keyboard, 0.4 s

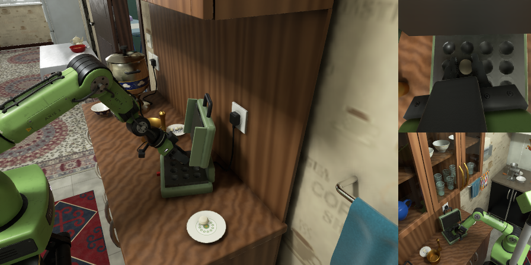R -67 608 812, 63 75 21, 31 0 -95, 28. Camera 682, -1 52 85, 100 2 0

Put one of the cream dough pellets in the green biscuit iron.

> f2 z15
